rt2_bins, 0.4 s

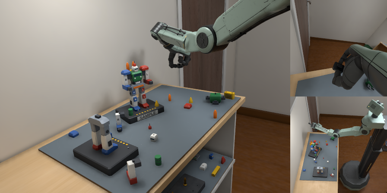R 704 -381 139, 18 -16 -97, -60 -80 2, 13, tips 22 33 129, 23 77 131, 8 54 76, -14 52 67. Base. Camera 34 723 476, 60 -71 -36, -78 -62 -8

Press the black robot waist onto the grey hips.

0 128 128 156 128 128 128 255 128 128 128 128 128 128 128 128 128 128 128 128 128 128 128
